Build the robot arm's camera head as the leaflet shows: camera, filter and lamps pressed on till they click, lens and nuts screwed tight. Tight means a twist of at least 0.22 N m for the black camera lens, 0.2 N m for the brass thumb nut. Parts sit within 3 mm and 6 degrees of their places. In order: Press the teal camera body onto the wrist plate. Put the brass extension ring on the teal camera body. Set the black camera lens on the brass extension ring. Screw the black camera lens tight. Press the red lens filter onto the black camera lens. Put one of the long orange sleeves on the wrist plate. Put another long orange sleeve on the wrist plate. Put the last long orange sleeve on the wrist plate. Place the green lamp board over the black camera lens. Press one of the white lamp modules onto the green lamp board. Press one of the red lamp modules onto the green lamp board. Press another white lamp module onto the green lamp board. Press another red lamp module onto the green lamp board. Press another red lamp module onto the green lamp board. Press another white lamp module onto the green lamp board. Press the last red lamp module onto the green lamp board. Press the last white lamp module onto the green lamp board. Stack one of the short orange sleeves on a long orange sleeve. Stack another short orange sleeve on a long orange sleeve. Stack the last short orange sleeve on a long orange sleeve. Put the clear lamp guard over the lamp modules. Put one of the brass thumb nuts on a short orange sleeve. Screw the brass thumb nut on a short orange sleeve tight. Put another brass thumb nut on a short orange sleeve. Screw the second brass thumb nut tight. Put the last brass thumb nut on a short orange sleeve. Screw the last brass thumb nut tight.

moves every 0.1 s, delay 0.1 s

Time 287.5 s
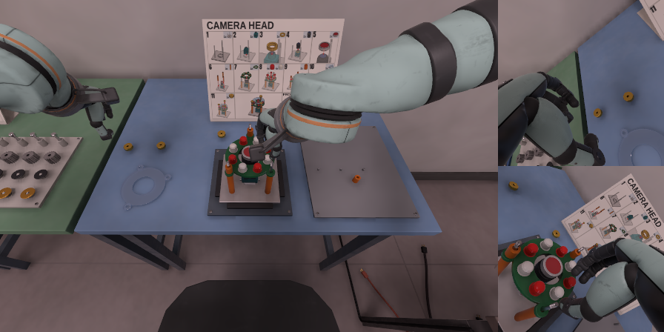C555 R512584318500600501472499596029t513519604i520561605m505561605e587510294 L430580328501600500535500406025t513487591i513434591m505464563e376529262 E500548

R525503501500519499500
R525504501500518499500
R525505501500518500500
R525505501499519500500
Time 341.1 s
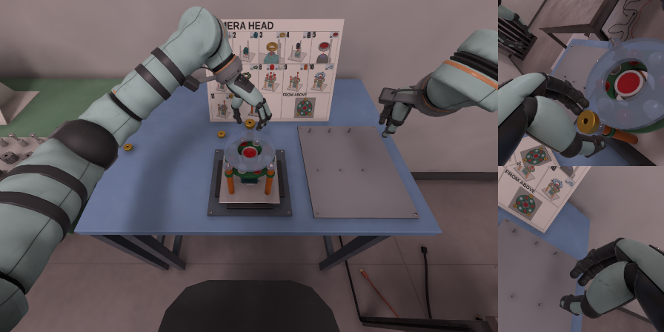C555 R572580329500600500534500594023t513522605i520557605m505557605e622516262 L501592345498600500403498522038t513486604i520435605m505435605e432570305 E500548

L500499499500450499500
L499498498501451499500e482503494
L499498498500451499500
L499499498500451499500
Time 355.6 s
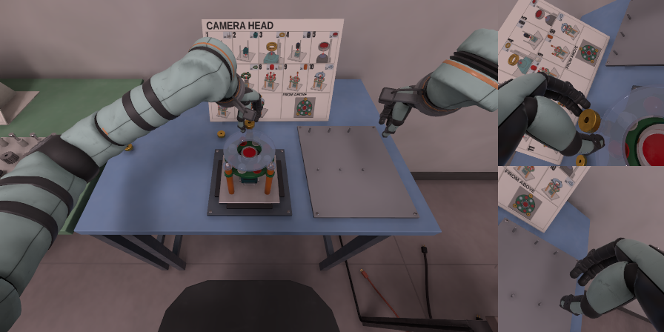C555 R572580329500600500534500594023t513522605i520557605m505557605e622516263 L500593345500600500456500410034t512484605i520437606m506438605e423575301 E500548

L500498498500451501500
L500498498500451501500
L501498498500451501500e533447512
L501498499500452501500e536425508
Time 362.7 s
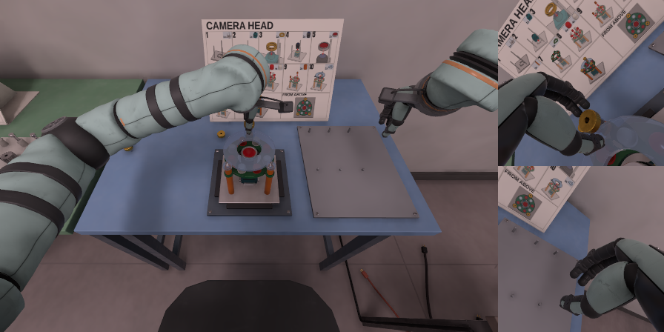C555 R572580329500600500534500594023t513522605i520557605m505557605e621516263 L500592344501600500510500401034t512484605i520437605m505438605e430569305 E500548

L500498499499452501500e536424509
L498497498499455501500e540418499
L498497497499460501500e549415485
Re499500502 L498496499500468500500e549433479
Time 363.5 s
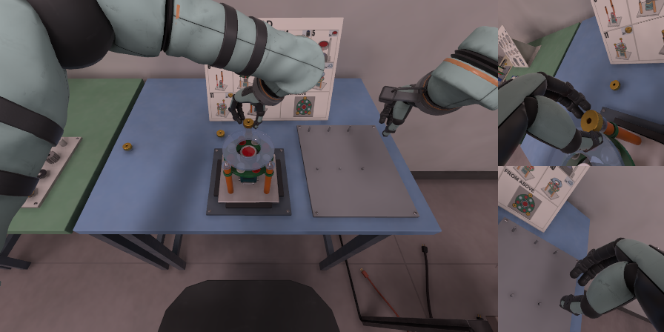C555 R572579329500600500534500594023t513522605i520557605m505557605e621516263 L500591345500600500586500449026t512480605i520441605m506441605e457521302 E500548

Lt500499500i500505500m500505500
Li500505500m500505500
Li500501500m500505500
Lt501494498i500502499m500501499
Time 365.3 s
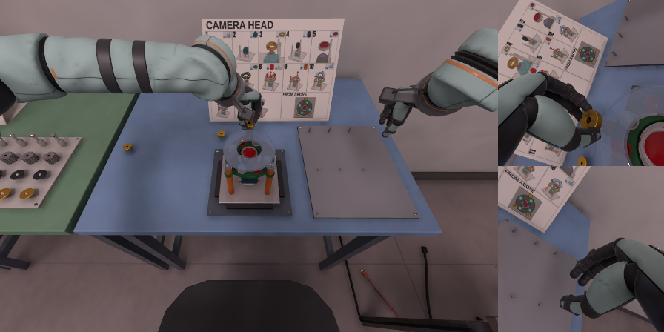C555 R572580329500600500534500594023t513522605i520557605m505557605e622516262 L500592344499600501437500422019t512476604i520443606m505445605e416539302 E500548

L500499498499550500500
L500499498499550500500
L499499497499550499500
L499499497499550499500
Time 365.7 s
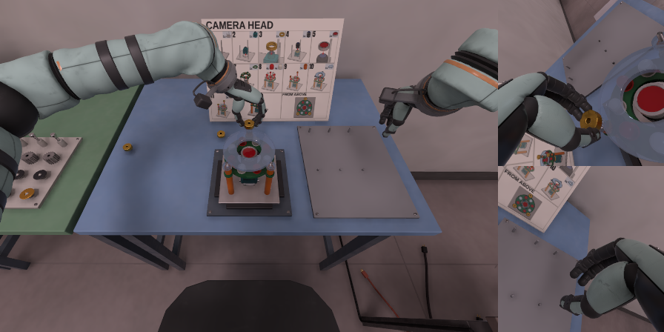C555 R572580329500600500534500594023t513522605i520557605m505557605e622516262 L500592345499600501401499487019t512476605i520444606m505445606e416549303 E500548

L499499497499550500500
L499499497499550500500
L498498497500545500500e554506505
L498499497500533500500
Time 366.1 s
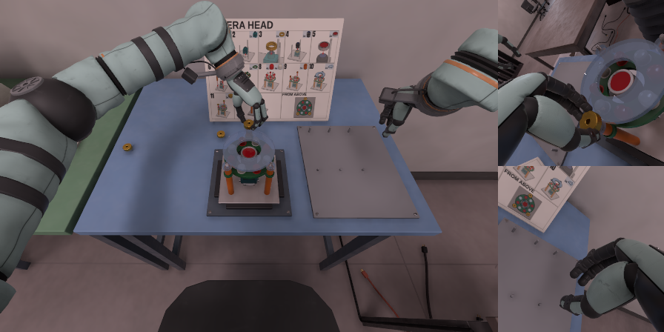C555 R572580329500600500534500594023t513522605i520557605m505557605e622516262 L500592344501600500419501559019t511477605i520445605m505446606e434553307 E500548

L498499497500523501500e535501499
L498499498501519501500t502488497
L498498497500519501500e533500496
L498498498500516502500t501492498i500504499m500504498e536509493
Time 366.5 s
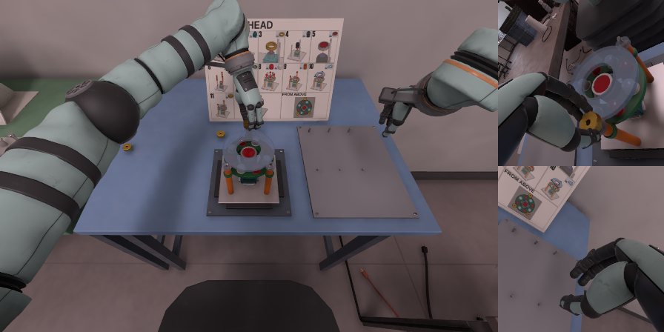C555 R572580329500600500534500594023t513522605i520557605m505557605e621516262 L500592345502600500450501587019t512477605i520445605m505446606e448554308 E500548

L499500499501508501500t500497500i500501500m500501500
L499501498t500501500i500499500m500499500
Lt499502500i499499500
Lt499502500i500498500m500498500
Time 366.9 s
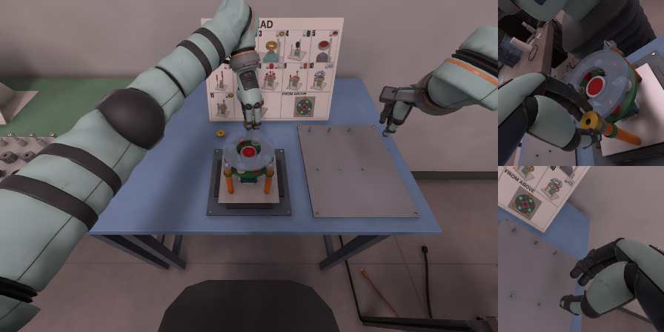C555 R572579329500600500534500594023t513522605i520557605m505557605e621516262 L500592345501600500464500593020t512478605i520445605m505445606e457557307 E500548

Lt500502500i500497500m500498500
Lt500505500i500494500m500493500
Li500494500m500493500
Lt501503500i500496500
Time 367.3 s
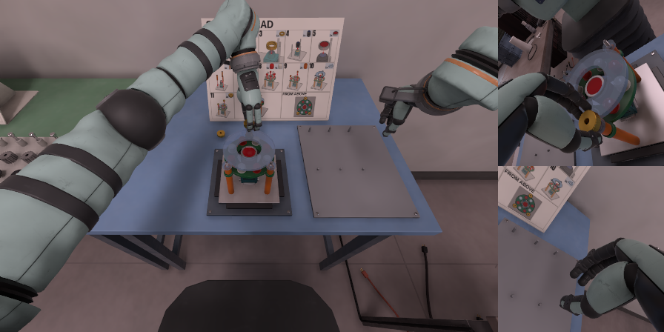C555 R572580329500600500534500594023t513522605i520557605m505557605e622516262 L500592345501600500463500593027t512481605i520441605m505442606e457557306 E500548

Lm500498500
hold
Lm500501499
Lt500500499
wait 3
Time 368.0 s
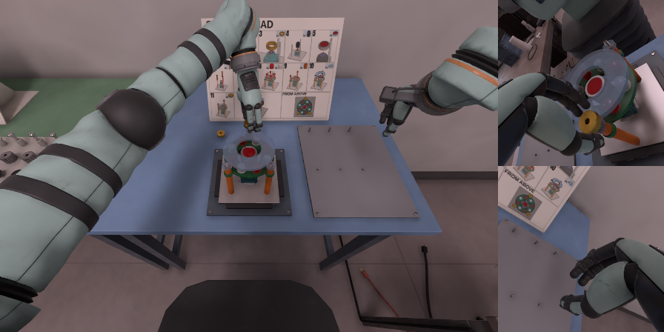C555 R572580329500600500534500594023t513522605i520557605m505557605e622516262 L500592345500600500463500593033t512484604i520437605m505438605e457557306 E500548

L498498498500497500500
L498498498500479500500e478514501
L498499498500460500500
L498499499501452500500
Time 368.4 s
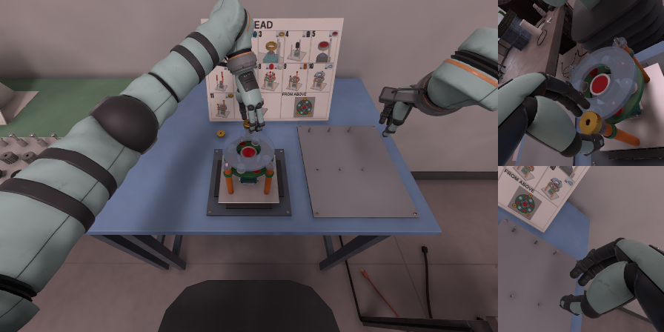C555 R572580329500600500534500594023t513522605i520557605m505557605e621516262 L500592345500600500444500583034t512484604i520437605m505438605e452560307 E500548

L497499499500450499500
L498499499500450499500
L499498499500450499500
L500498498500450499500
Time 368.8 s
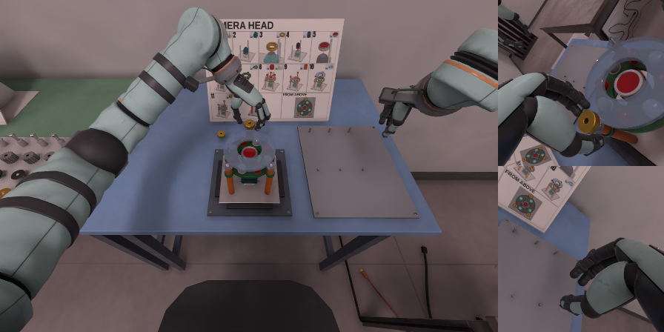C555 R572580329500600500534500594023t513522605i520557605m505557605e622516262 L500593345499600500402498522034t512484604i520437605m505438605e435574304 E500548

L499499498500450499500
L499499499500451499500e483507494
L499498499501451499500
L499499498500451499500e498496501
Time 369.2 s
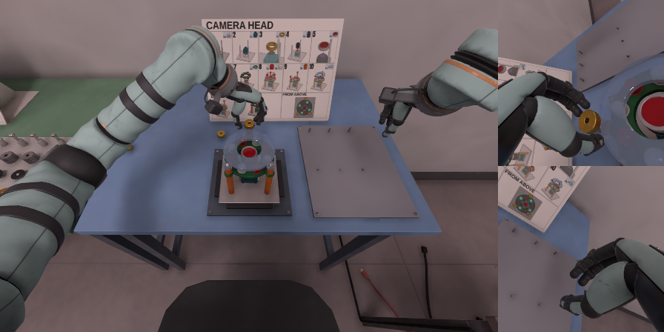C555 R572580329500600500534500594023t513522605i520557605m505557605e622516263 L500592345499600500414499448034t512484604i520437605m505438605e424579300 E500548

L500498498500451499500
L500498499500450500500
L500498499500450500500e522484510
L500498499500451500500
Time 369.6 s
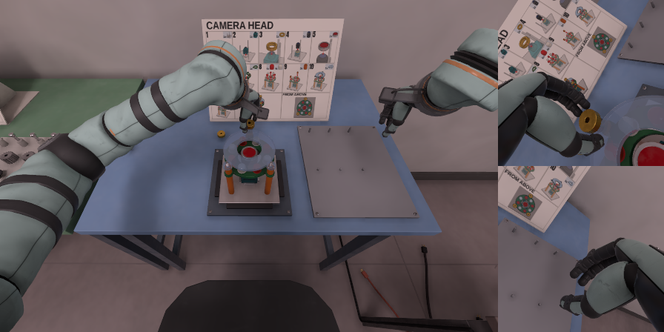C555 R572580329500600500534500594023t513522605i520557605m505557605e622516263 L500593345500600499473499404034t512484604i520437605m505438605e425575302 E500548

L499499499500451500500
L500499498500451501500e529446514
L500498498500451501500e531421511
L499497498499455501500e538412501
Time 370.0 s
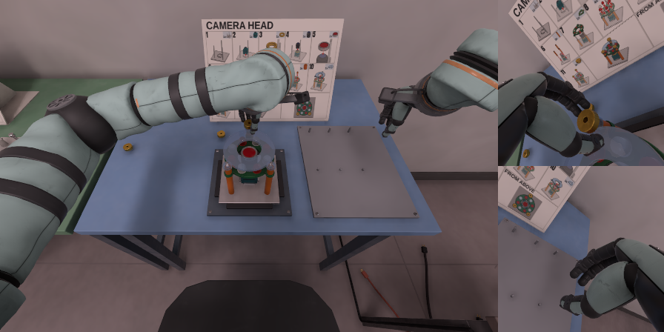C555 R572580329500600500534500594023t513522605i520557605m505557605e622516263 L501593344500600500545500411034t512484604i520437605m505438605e437560307 E500548

L499497498499460501500e548409486
Re499501502 L497495500500468500500t500499500i500502500m500501500e549428479
L496493502501483499500t501496500i500505500m500504500e527465485
R498498499 Li500505500
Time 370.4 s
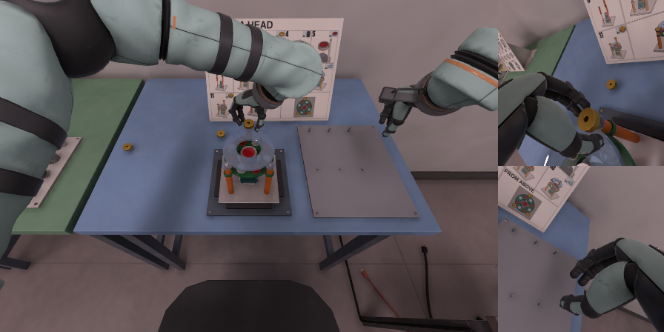C555 R572580329500600500534500594023t513522605i520557605m505557605e621516263 L500592345500600500585500447032t512483604i520438605m505438605e455524303 E500548

L497498500500500500500t500496500i500505500m500504500
Lt500497500i500505500m500504500
Lt500502500i500505500m500504500
L500499498i500506500m500504500
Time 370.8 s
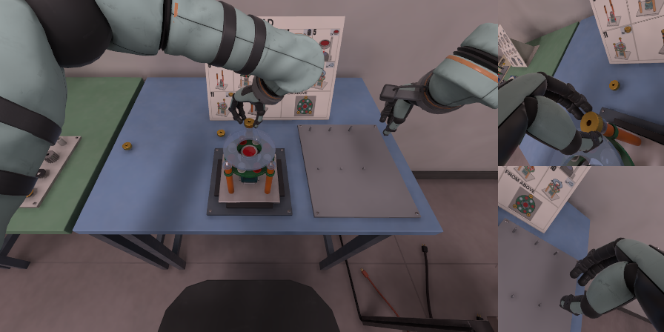C555 R572579329500600500534500594023t513522605i520557605m505557605e622516262 L500591344500600500586500448024t513480604i520445606m505443605e457520301 E500548

Li500502500m500504500
Li500501499m500504500
Lt500498500i499504499m501500500
Lt500494500i499506499m500501499
Lt501490498i499508498m500503498
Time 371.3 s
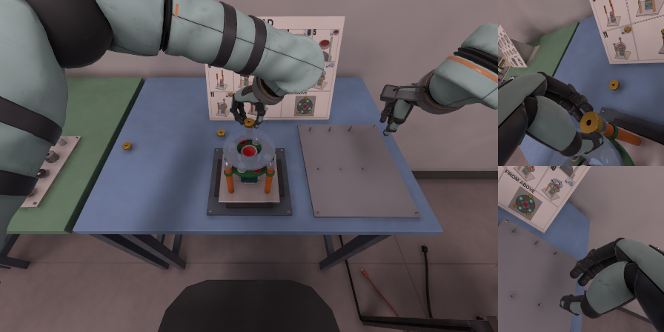C555 R572579329500600500534500594023t513522605i520557605m505557605e622516262 L500591344500600500586500448023t513482604i520446606m505447605e458520302 E500548

L500499498500501500500t501490498
L499499498500517500500t501490498i499509498m500505499e491496501
L499499499500537500500i498510497
L499499498500548500500
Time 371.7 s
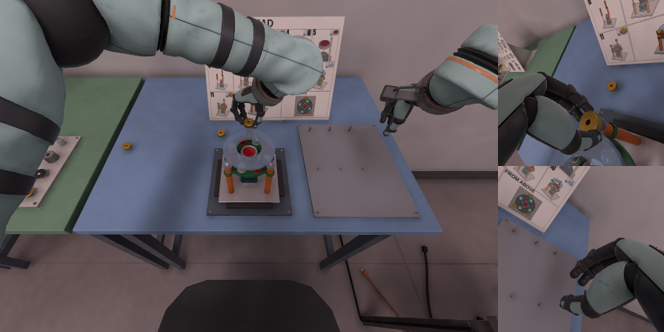C555 R572579329500600500534500594023t513522605i520557605m505557605e622516262 L500592344500600500580500440019t513479604i521447606m505447605e455520302 E500548

L499499498500550499500m500505498
L499499498500550499500e445527506
L499499497500550499500
L499499497500550499500
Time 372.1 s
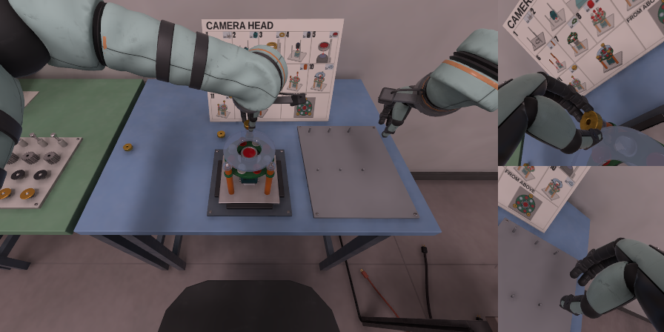C555 R572580329500600500534500594023t513522605i520557605m505557605e622516262 L500592345500600500518500402019t514478604i520446606m505447605e435526304 E500548

L499499497500550500500
L498499497500550500500
L498499497499551499500
L498500497499550499500
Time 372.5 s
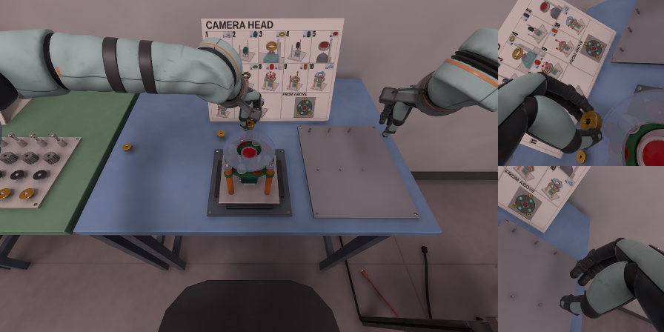C555 R572580329500600500534500594023t513522605i520557605m505557605e622516262 L500592345499600500445499416019t513478604i520446606m506447605e417537303 E500548

L498499498500550499500t499493498
L498499498500550499500
L497499498499550499500
L497499498499550500500
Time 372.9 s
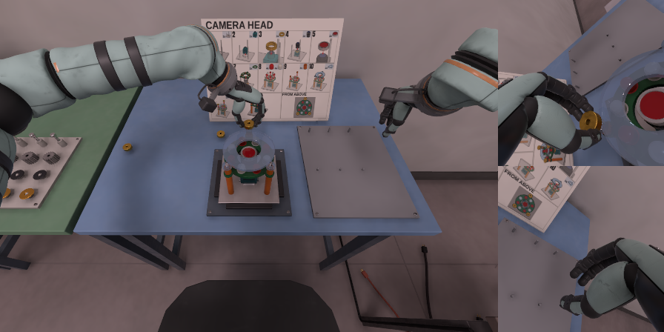C555 R572580329500600500534500594023t513522605i520557605m505557605e622516262 L500592345499600501403499477019t512478604i520446606m505446605e415548303 E500548

L497500498499550500500
L497499498499551500500
L498498499500550500500e557505507
L498499499500539500500t503492498e551507503
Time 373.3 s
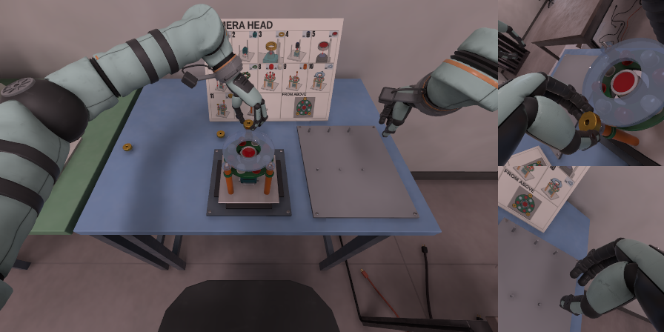C555 R572580329500600500534500594023t513522605i520557605m505557605e621516262 L500592345500600500414500551019t511478604i520447606m505446605e430554307 E500548

L497499499500526500500
L497499499501520501500
L497499498501519501500e530496498
L498497498500519501500e537504494
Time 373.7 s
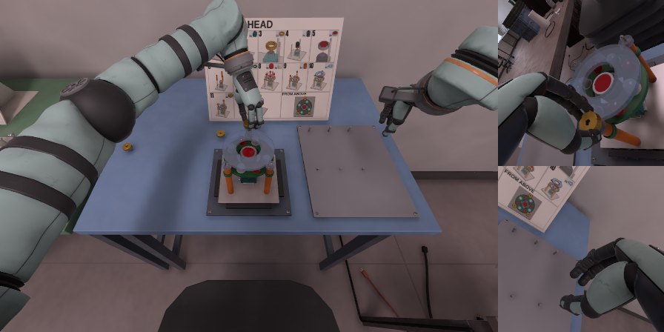C555 R572579329500600500534500594023t513522605i520557605m505557605e621516263 L500592345501600500447501585019t513478604i520447606m505447605e447554308 E500548

L498500500501514501500t500496499i499505499m500503499e534509493
Lt499500500i500499500m500500499
Lt499501500m500499500
Lt499502500i500499500m500498500
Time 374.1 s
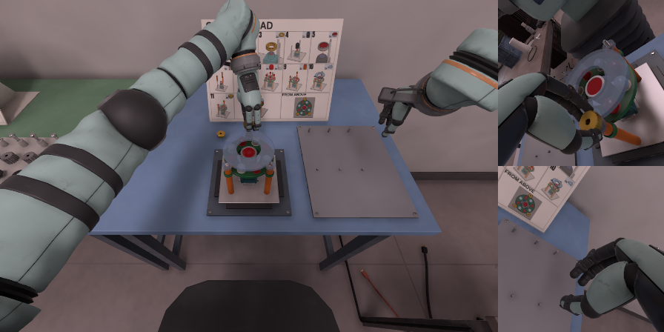C555 R572580329500600500534500594023t513522605i520557605m505557605e621516263 L500593345501600500464500593020t514479604i520446606m505446605e457557307 E500548

Lt500502500i500498500m500498500
Lt500503500i500498500m500497500
Lt500505500i499491499m500493500
Lt500503500m500492500
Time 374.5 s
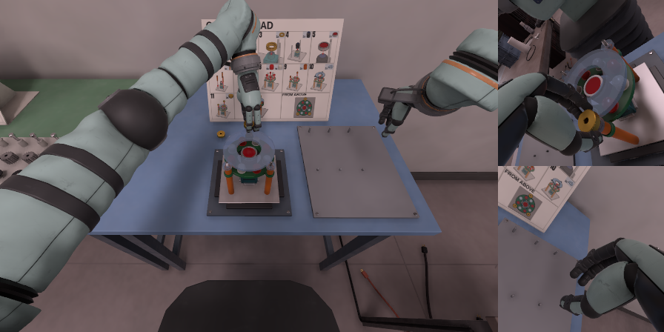C555 R572580329500600500534500594023t513522605i520557605m505557605e621516263 L500593345500600500464500593025t513481604i520443606m505443605e458557306 E500548

Li500495499m500495500
Lm500499500
Li500501500
Li500501500
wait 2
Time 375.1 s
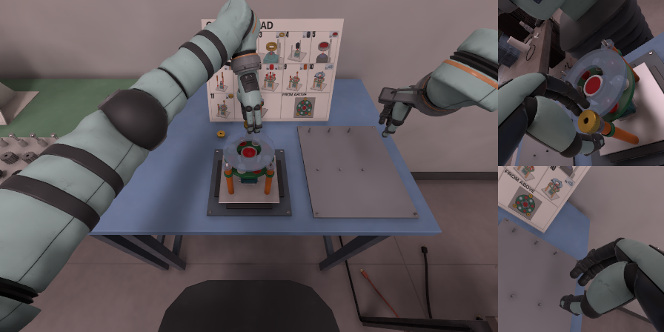C555 R572580329500600500534500594023t513522605i520557605m505557605e622516263 L500593345500600501464499593034t513484604i520437605m505437605e458557306 E500548

hold
L498497497499480500500e476513502
L498497497499458500500
L497499498500451500500
L497499499500450499500
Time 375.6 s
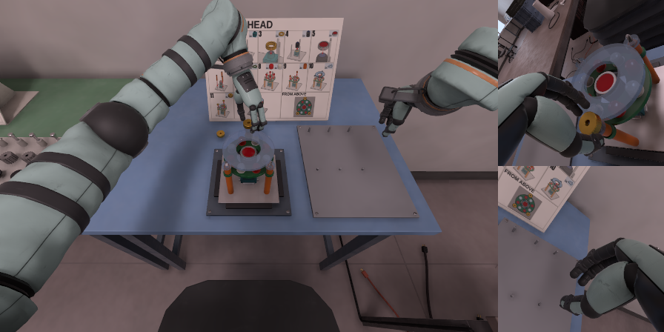C555 R572580329500600500534500594023t513522605i520557605m505557605e621516262 L500592344499600500431499572034t513484604i520437605m505437605e447563307 E500548

L498498499501450499500
L499498498501450499500
L500499498500450499500
L499499499500450498500
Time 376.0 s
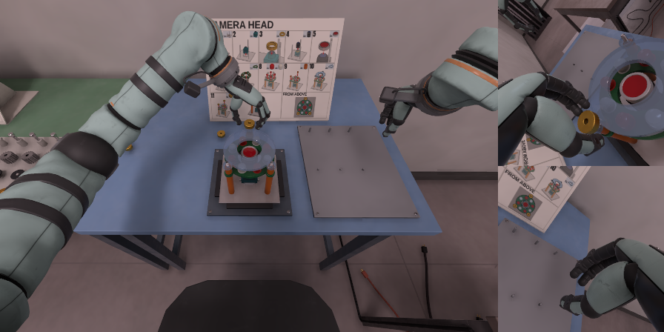C555 R572580329500600500534500594023t513522605i520557605m505557605e622516262 L500592345498600500400498504034t513484604i520437605m505437605e430575303 E500548

L499498499500450498500e481506493
L499498498500450499500
L499498498500451500500e498495501
L500498498500451500500
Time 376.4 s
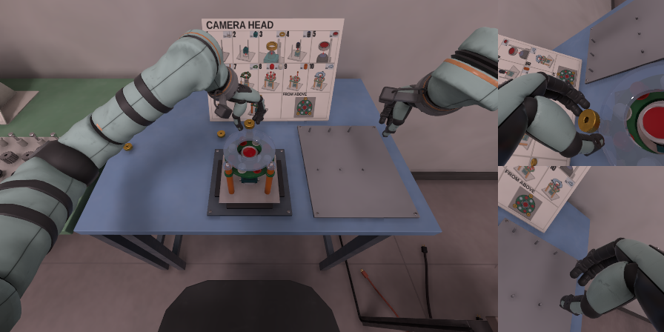C555 R572580329500600500534500594023t513522605i520557605m505557605e622516262 L500593344499600500425499434034t513484604i520437605m505437605e421577300 E500548

L500498499501450500500
L500499499501450500500
L500498499500450500500
L500498499500450500500
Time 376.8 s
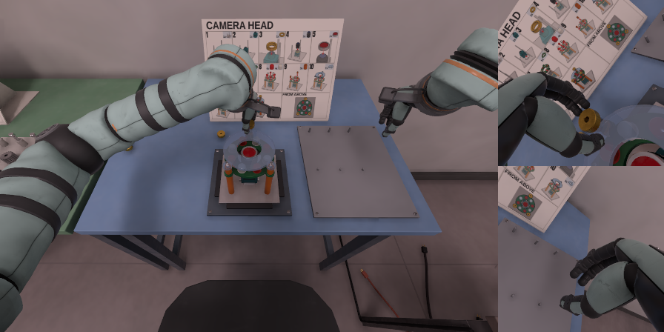C555 R572580329500600500534500594023t513522605i520557605m505557605e622516263 L500593344500600500491500400034t513484604i520437605m505437605e426571304 E500548

L501498498500451501500e532450512
L500498498500452501500e536427509
L499497498500456501500e540420500
L498497498499461501500e548415486
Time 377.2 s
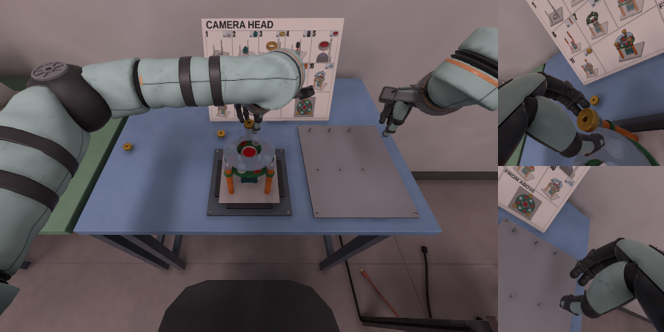C555 R572580329500600500534500594023t513522605i520557605m505557605e622516262 L501593344500600500560500420034t513484604i520437605m505437605e440549308 E500548

Re499499502 L497496499500468500500e550430478
L497493501501482499500t500497500i500503500m500504500e529465485
Lt500496500i500504500m500505500e509491495
L497499500500500500500i500504500m500505500
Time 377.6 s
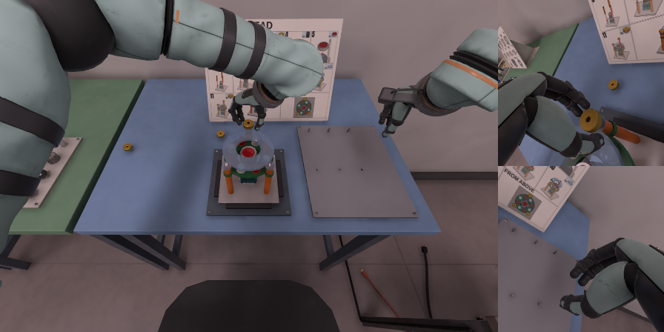C555 R572580329500600500534500594023t513522605i520557605m505557605e621516263 L500592344500600500585500448031t513483604i520438605m505439605e457521302 E500548

Lt500497500i500504500m500505500
Lt500497500i500504500m500505500
L500498498t500500501i500504500m500505500
Lt500502500i500504500m500505500
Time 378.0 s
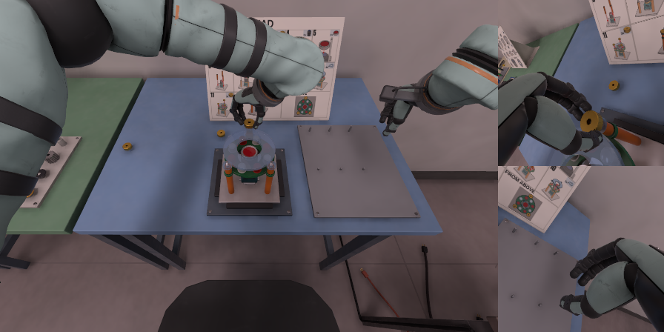C555 R572579329500600500534500594023t513522605i520557605m505557605e622516262 L500592344500600500585500448023t513480604i520443605m505445605e458520301 E500548

Lt499500500i500501500m500501500
Lt500495499i500502499m500502499
Lt501491498i499504499m500504498
Lt501490498m500505498
Li499505499
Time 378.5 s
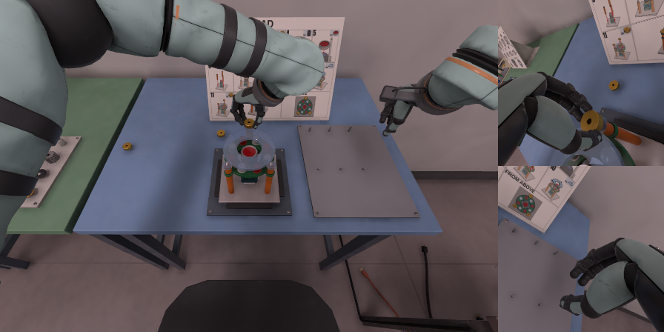C555 R572579329500600500534500594023t513522605i520557605m505557605e622516262 L500592344500600500585500447020t513478604i520444605m506446605e458520302 E500548

L499498499500506500500t501491498i499506499m499506498
L499499499500526500500e481496502
L499499499500545500500
L499499498500552500500t499491498
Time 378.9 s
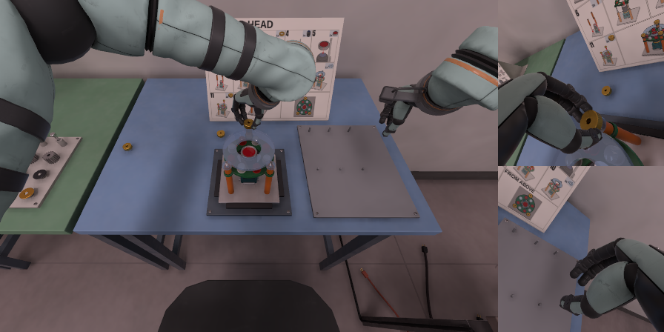C555 R572580329500600500534500594023t513522605i520557605m505557605e621516262 L500592345499600500568501427019t514477604i520444606m505447605e454520302 E500548

Re499501502 L499499498500553499500e443527508
L500499498499553499500
L499499498500553499500
L499499498500553499500
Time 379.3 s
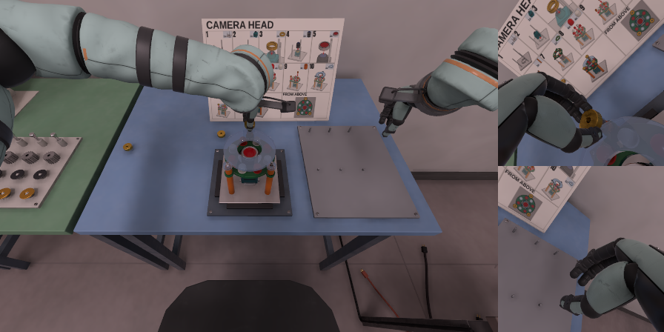C555 R572580329500600500534500594023t513522605i520557605m505557605e622516262 L500592344499600500494500400018t515477604i520444606m504447605e431528304 E500548

L500499497500553499500t496492498i500508498m501505498
L500499497499553499500
L501499496499553499500t498495498i499510497
L501499495499553499500t499495499i499509498
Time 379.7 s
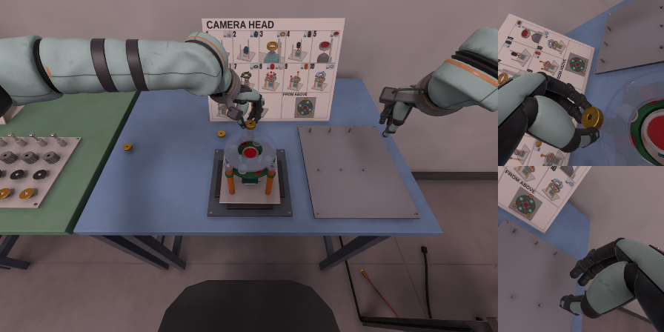C555 R572580329500600500534500594023t513522605i520557605m505557605e622516262 L500592345499600500424499435016t511474603i520442606m505449604e415539302 E500548

L502500495499553499500t501496499i499508498m501501500
L502500494499554499500i499510497m501498501
L501500494499554500500i499511497m501495503
L500500494499554500500i499509498
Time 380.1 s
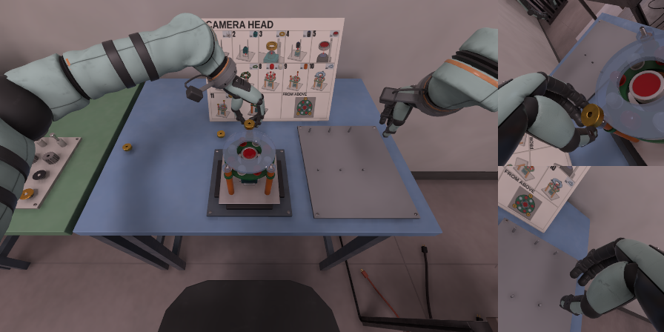C555 R572580329500600500534500594023t513522605i520557605m505557605e622516261 L500592345500600500400500509012t511473603i520442606m505454603e418550303 E500548

L499499495499554500500i499510497e556509509
L498499495499554500500i500509498m500496501e565509505
L496500495499547500500m500498500e563501501
L496500496500527501500t502494499i499512497m500503499e539496499
